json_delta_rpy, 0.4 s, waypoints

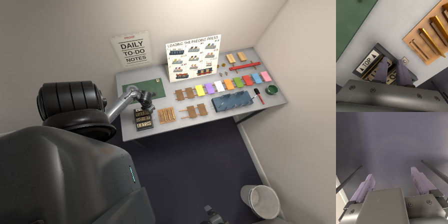R 274 -281 956, 0 0 -100, 0 -100 0, 94. L 202 429 855, 0 0 -100, 38 -93 0, 24. Base. Head 66 69. Camera 183 51 1739, 15 33 -93, 91 -41 0

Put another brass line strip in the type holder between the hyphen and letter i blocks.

{"right": {"position": {"x": -0.1, "y": -0.2, "z": 0.2}}, "left": {"position": {"x": 61.8, "y": -43.0, "z": -1.9}, "rotation": {"roll": 0.2, "pitch": 0.4, "yaw": 38.2}}}
